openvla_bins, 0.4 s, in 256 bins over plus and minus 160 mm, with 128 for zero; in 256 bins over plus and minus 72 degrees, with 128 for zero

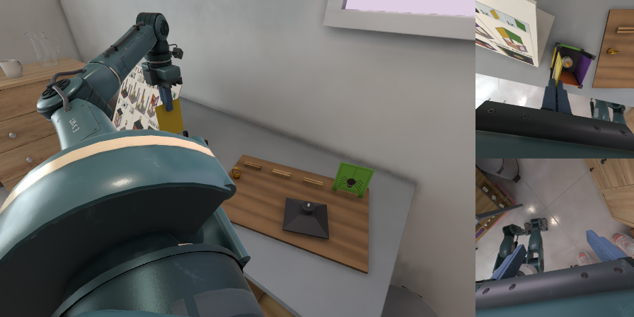R 372 327 -125, 0 80 60, 44 54 -71, 110. L -209 -156 698, 0 80 60, 79 37 -49, 1. Base. Head 64 37. Camera 1329, 0 -80 -60

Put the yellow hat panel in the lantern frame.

128 128 128 128 128 128 255 129 131 132 128 128 128 0 128 128 128 128 128
